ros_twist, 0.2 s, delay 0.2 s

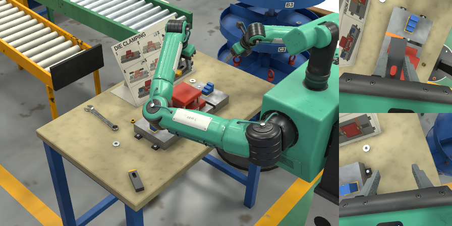R 614 -361 155, 57 -6 -82, -12 -99 -1, 70. L 651 -54 236, 5 -30 -95, -99 -16 0, 32. Base. Camera -400 1186 1245, 53 -58 -62, -74 -67 -1

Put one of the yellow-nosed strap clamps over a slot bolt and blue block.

right_twist: {linear: {x: -0.002, y: -0.002, z: 0.002}, angular: {x: 0.00, y: 0.00, z: 0.00}}
right_gripper: {position: 0.070}
left_twist: {linear: {x: -0.054, y: -0.135, z: -0.191}, angular: {x: -0.03, y: 0.01, z: -0.26}}
left_gripper: {position: 0.000}
cmd_vel: {linear: {x: 0.000, y: 0.000}, angular: {z: 0.00}}
